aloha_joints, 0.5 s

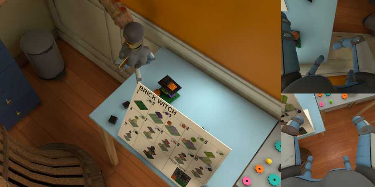R joints 26 16 0 122 19 -112 101, 645 -416 237, 49 9 -87, -36 -89 -29, 195, tips 0 -110 179, 109 0 179, 0 109 179, -109 0 179. L joints 54 85 -117 112 67 -76 61, 593 317 111, 3 18 -98, -100 5 -2, 48, tips 0 34 163, 143 0 160, 0 -34 163, -144 0 159. Torso joints 424. Base. Camera 460 -469 1198, 10 50 -86, 97 -22 -2
[0.942, 1.480, -2.046, 1.948, 1.178, -1.323, 1.069, 0.25, 0.000, 0.034, 0.163, 0.143, 0.000, 0.160, 0.000, -0.034, 0.163, -0.144, 0.000, 0.159, 0.447, 0.279, -0.001, 2.133, 0.325, -1.960, 1.766, 1.00, 0.000, -0.110, 0.179, 0.109, 0.000, 0.179, 0.000, 0.109, 0.179, -0.109, 0.000, 0.179, 0.424, 0.000, 0.000, 0.000]

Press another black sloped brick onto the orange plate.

[0.930, 1.452, -2.164, 2.050, 1.029, -1.330, 1.096, 0.24, 0.000, 0.034, 0.163, 0.147, 0.000, 0.156, 0.000, -0.033, 0.163, -0.146, 0.000, 0.158, 0.447, 0.281, -0.002, 2.133, 0.324, -1.961, 1.767, 1.00, 0.000, -0.110, 0.179, 0.109, 0.000, 0.179, 0.000, 0.109, 0.179, -0.109, 0.000, 0.179, 0.424, 0.000, 0.000, 0.000]
